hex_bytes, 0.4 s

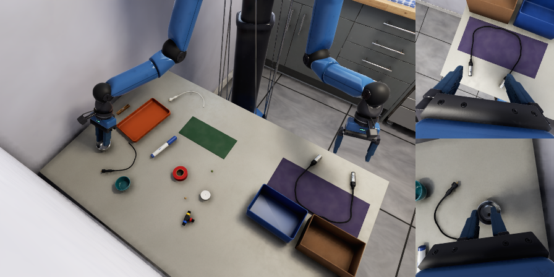R -453 963 597, -24 90 -37, -84 -1 54, 28. L 492 854 467, -7 90 -43, -91 12 39, 94. Base. Camera 1857, -1 85 53, 100 2 0

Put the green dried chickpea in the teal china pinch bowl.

78A47065B8AE809687B31800800800800800800000800800800
